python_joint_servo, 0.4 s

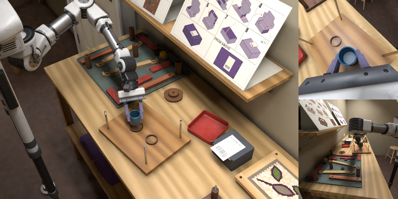R joints -25 100 107 121 -111 -34 -148, 530 -353 884, -24 -59 -77, -92 39 0, 47. Torso joints 642. Base. Camera 49 -1278 2018, 37 61 -70, 83 -55 -4
arm.servo_j([-0.436, 1.751, 1.861, 2.116, -1.936, -0.596, -2.591])
arm.gripper.move(0.047)
torso.move(0.642)
base.move(0.000, 0.000, 0.000)

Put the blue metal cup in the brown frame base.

arm.servo_j([-0.425, 1.754, 1.888, 2.110, -1.933, -0.570, -2.582])
arm.gripper.move(0.043)
